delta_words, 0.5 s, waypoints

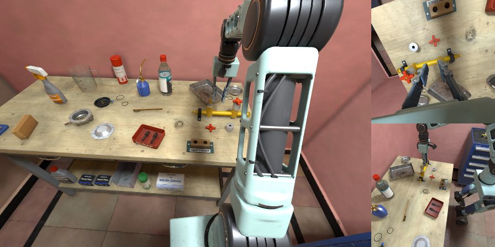R 157 436 579, 0 100 0, -100 0 7, 32. Camera 590, 0 73 68, 100 0 0

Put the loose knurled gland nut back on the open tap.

R right 61 down 54 near 63 cw 1 open 19
